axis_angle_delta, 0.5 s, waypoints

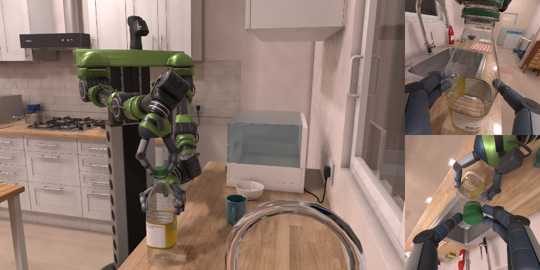R 845 -231 278, 24 0 -97, -1 100 0, 33, tips 0 -26 145, 12 25 147, -12 25 146. L 842 -230 162, 83 -50 -25, -51 -86 0, 73, tips 0 45 145, 12 -45 146, -12 -46 146. Camera 1657 -572 558, -84 49 -21, 51 86 0

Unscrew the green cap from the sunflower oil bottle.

right position: -0.1 -0.1 0.1; rotation: 0.00 0.01 1.00 26.0; gripper: 1.3; thumb: 0.0 1.8 -0.6; index: 0.0 -1.4 -0.5; middle: 0.0 -1.3 -0.4
left position: 0.0 0.0 0.0; gripper: 5.9; thumb: 0.0 -2.9 -0.6; index: 0.0 2.5 -0.3; middle: 0.0 2.5 -0.3
